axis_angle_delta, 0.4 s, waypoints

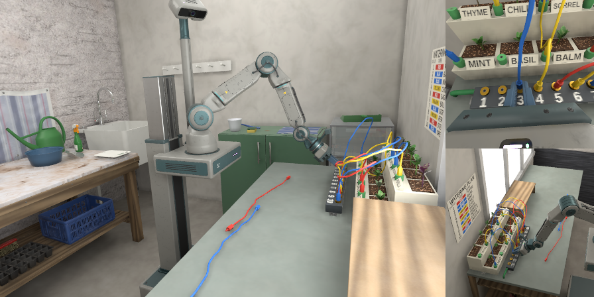R 655 177 67, 77 0 -64, 1 -100 2, 11. Base. Camera 718 -1151 472, -42 88 -23, 91 42 -6

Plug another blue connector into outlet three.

position: 0.0 0.0 -2.1; rotation: 0.08 1.00 0.02 1.0; gripper: 0.0
base: 0.0 0.0 0.0
